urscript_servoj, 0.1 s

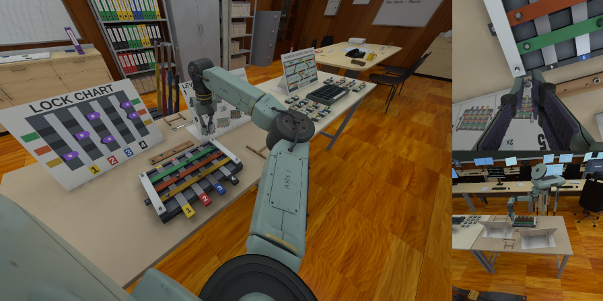R joints 1 102 -81 74 -81 102 -153, 700 363 114, 0 1 -100, -75 66 0, 11. Torso joints 619. Base. Camera 230 36 513, 65 32 -68, 44 -90 0
servoj([0.0103, 1.7853, -1.4105, 1.2928, -1.4074, 1.7745, -2.6774])
rq_move(232)
set_torso([0.619])
set_base([0.000, 0.000, 0.0000])

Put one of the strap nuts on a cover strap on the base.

servoj([0.0428, 1.7761, -1.4148, 1.2997, -1.4116, 1.7803, -2.7391])
rq_move(255)
